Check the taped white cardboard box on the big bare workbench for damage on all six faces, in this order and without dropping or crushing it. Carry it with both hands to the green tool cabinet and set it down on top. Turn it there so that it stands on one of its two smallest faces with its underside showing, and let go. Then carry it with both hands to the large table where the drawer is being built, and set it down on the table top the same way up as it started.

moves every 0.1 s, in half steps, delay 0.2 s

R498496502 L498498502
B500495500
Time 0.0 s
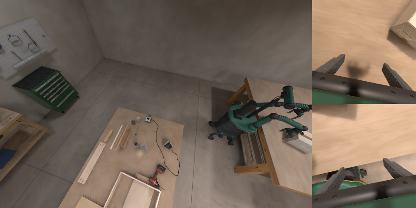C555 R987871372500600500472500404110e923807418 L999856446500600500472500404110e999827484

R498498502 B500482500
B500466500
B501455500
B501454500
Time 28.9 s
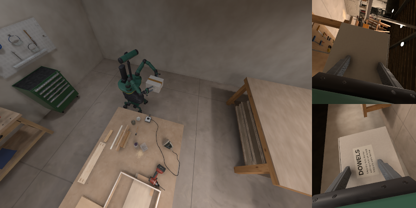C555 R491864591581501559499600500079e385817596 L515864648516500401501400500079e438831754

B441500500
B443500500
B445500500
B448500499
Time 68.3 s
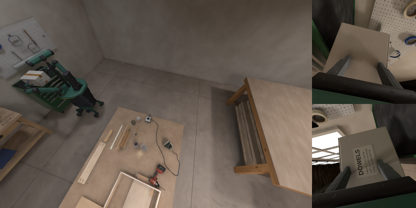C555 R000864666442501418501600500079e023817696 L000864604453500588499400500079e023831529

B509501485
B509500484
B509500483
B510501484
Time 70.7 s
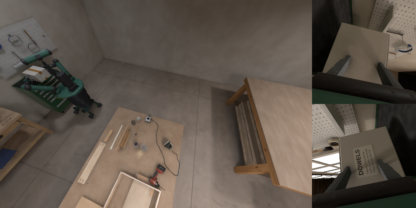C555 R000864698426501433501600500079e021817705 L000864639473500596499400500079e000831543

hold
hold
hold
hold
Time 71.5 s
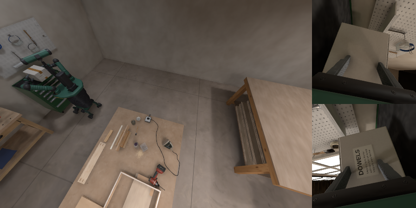C555 R000864701425501434501600500079e021817706 L000864642475500597499400500079e000831544

B502500500
B510500500
B523500500
B538500500
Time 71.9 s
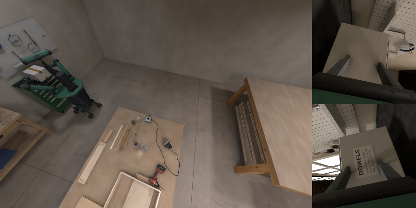C555 R000863701425500434500600500079e020817707 L000863642475500597499400500079e000831545

B549500500
B554500499
B554500499
B550500500
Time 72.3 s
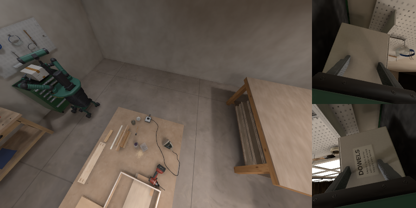C555 R000864707424501434501600500079e000817713 L000864649475500597499400500079e000831551

B540499500
B526499500
B511500500
hold
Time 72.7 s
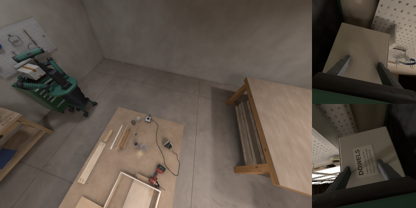C555 R000865713424501434501600500079e000817718 L000865654475500597498400500079e000831556

hold
hold
hold
hold
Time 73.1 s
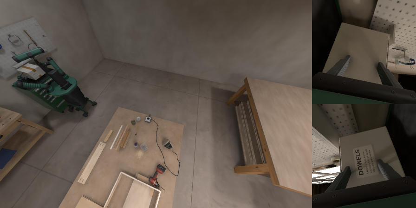C555 R000863712424500434500600500079e000817718 L000863654475500597499400500079e000831556

hold
hold
hold
hold
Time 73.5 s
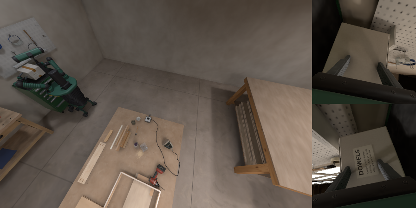C555 R000864713424501434501600500079e000817718 L000864654475500597499400500079e000831556

hold
hold
hold
R500486463 L525484530
R510486461 L534486527
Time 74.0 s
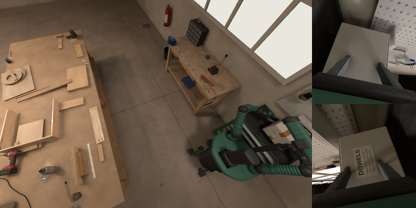C563 R902820303515501599500600499079e827773233 L878820360582500443501400501079e752787382

R457494520 L483492452
R458514518 L481512451
R464532521 L486530454
R472536526 L497534460
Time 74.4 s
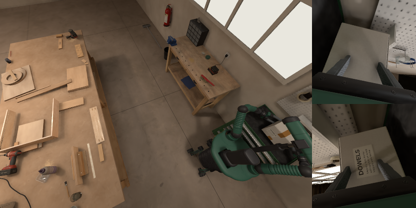C563 R898822302515500599500600500079e826773232 L874822358582500443501400501079e750787381

R479530527 L502528462
R479518527 L503516461
R479508527 L501508460
R479502527 L503500461
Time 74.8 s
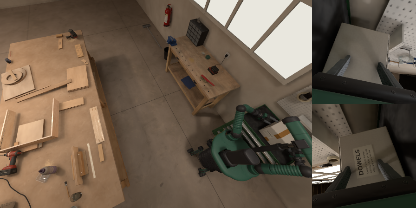C563 R897831301515500599500600500079e830775232 L873831358582500443501400501079e750791385

R480500528 L504498463
R483498527 L504496463
R483496527 L504496463
R481496526 L505494462
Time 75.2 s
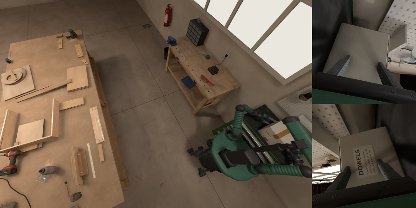C563 R897834301515500599500600500079e832776232 L873833358582500442501400501079e750793387

R480496528 L506496464
hold
hold
R488496514 L498496478
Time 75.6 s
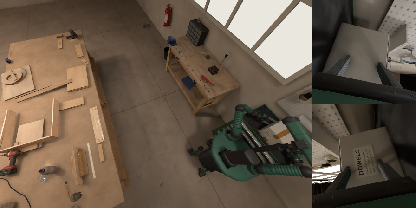C563 R897834301515500599500600500079e833776232 L873834358582500442500400500079e751793387

R494496499 L492496493500508500500
R505494478500488500500 L486494517500512500500
R514492457500484500500 L480492537500516500500
R517494457498484499500 L484492539500516500500
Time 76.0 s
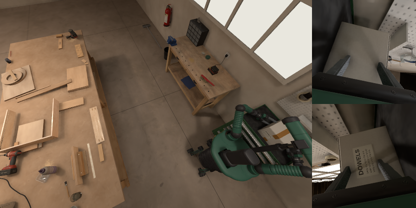C563 R897833299511500599500600500080e834778231 L871833359579500439500400500080e751794387

R512494470500488500500 L488494526500512500500
R506494485 L493496512
hold
R496496498
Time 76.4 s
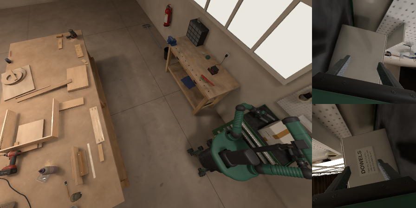C563 R900833293502500600500600500080e839782228 L869833365574500432500400500080e753796389

hold
L498496499
hold
R499496497
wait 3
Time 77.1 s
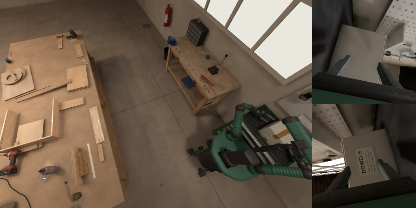C563 R900833293502500600500600500080e839782228 L869833366574500432500400500080e753796389

R496498503500492500500 L500498491500508500500
R493500510500482500500 L501498485500516500500
R492502514500476500500 L505502482500522500500
R491502518500474500500 L505502478500524500500
R489502517501472498500 L503500477501526498500
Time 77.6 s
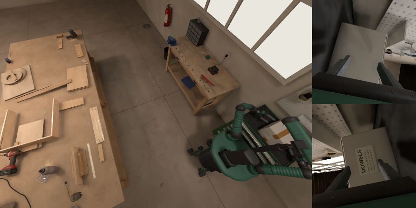C563 R899833294494500600500600500080e843785229 L869833364568500427500400500080e758798390

R488500514501474498500 L501500478501526498500
R491500513500476500500 L502500479500522500500
R492500511500480500500 L502500483500518500500
R492500507500486500500 L500500487500514500500
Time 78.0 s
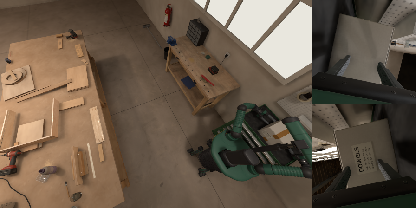C563 R897834298474500597500600500080e850792230 L870834359553500415500400500080e767804392

R493498505500490500500 L499498490500510500500
hold
L497496496500502500500
hold
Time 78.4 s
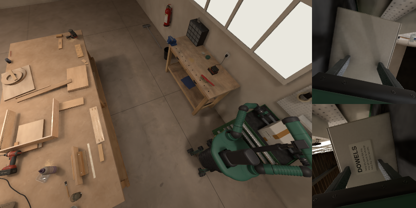C563 R896834300464501593500600499080e852795232 L871834357545500411500400500080e771806392

L498498499
hold
R497496505 L501496494
R494496511 L502496488
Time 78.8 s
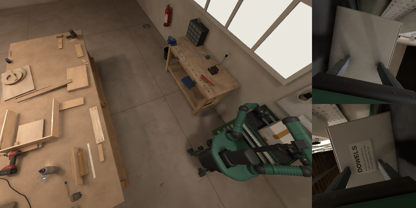C563 R896834300464501593500600499080e852795232 L871834357545500411500400500080e772806392

R492498511 L503496486
R492498511 L503496486
R492496511 L506496480
R490496515500498500500 L508496477
